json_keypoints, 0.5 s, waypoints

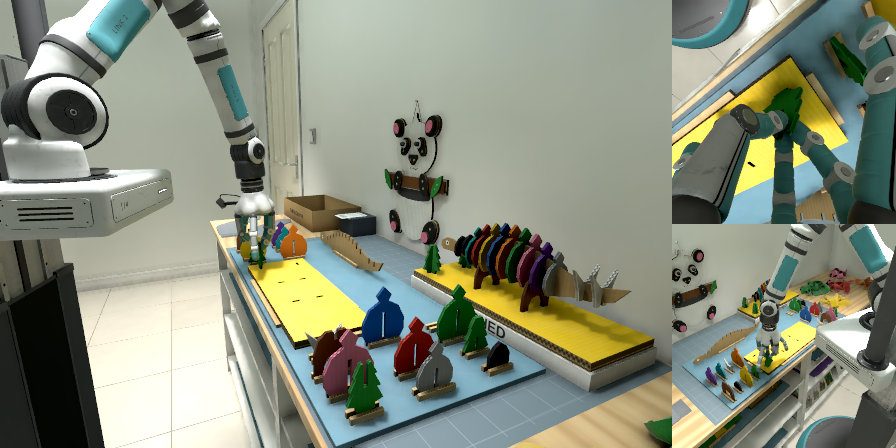R 344 310 94, 6 2 -100, 96 28 6, 2, tips 0 -8 145, 89 -29 145, 5 8 147, -5 8 147, -89 -29 145. Base. Camera 435 -670 371, 12 97 -22, 99 -13 -1
{"arm": {"points": [336.9, 307.2, 213.8, 333.3, 306.7, 93.4, 353.9, 312.8, 94.7], "thumb": [0.0, -7.7, 144.9], "index": [88.9, -29.0, 144.7], "middle": [5.4, 7.6, 146.8], "ring": [-5.4, 7.5, 146.9], "little": [-88.9, -29.0, 144.7]}, "base": [0.0, 0.0, 0.000]}

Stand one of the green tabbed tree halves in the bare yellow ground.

{"arm": {"points": [338.6, 307.6, 207.6, 332.6, 305.8, 87.1, 355.5, 312.6, 88.3], "thumb": [0.0, 6.4, 135.9], "index": [88.6, -29.0, 144.9], "middle": [-7.6, -4.4, 135.8], "ring": [7.6, -5.5, 135.9], "little": [-88.6, -29.0, 144.9]}, "base": [0.1, 0.0, 0.000]}
